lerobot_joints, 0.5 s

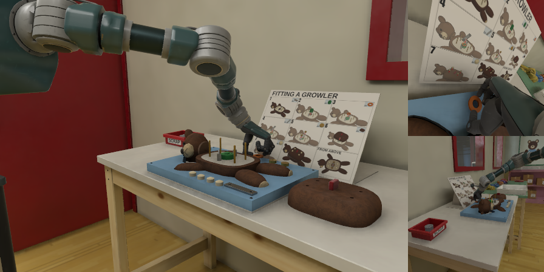R joints 75 53 -105 73 46 -62 99, 614 -422 9, -1 -1 -100, 56 -83 0, 20, tips 17 22 107, 17 70 108, 6 44 71, -10 40 63, -21 39 57. Torso joints 753. Base. Camera -390 -808 308, 84 51 -20, 51 -86 -2
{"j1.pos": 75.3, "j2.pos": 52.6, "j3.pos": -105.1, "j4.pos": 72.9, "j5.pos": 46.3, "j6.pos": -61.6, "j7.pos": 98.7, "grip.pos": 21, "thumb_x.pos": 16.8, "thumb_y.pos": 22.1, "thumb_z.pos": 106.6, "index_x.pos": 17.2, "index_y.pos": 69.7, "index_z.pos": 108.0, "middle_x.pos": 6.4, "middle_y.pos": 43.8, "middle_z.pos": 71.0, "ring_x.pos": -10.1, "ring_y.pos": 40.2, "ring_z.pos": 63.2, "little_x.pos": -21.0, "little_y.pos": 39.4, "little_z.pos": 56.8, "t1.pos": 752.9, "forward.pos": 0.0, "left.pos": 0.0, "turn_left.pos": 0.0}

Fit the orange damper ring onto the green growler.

{"j1.pos": 84.5, "j2.pos": 56.5, "j3.pos": -103.1, "j4.pos": 84.2, "j5.pos": 51.4, "j6.pos": -81.3, "j7.pos": 107.0, "grip.pos": 5, "thumb_x.pos": 17.0, "thumb_y.pos": 23.9, "thumb_z.pos": 105.5, "index_x.pos": 17.9, "index_y.pos": 64.5, "index_z.pos": 105.9, "middle_x.pos": 6.4, "middle_y.pos": 43.9, "middle_z.pos": 66.9, "ring_x.pos": -10.0, "ring_y.pos": 41.3, "ring_z.pos": 59.0, "little_x.pos": -21.1, "little_y.pos": 40.4, "little_z.pos": 54.3, "t1.pos": 748.2, "forward.pos": 0.2, "left.pos": 0.1, "turn_left.pos": 0.0}
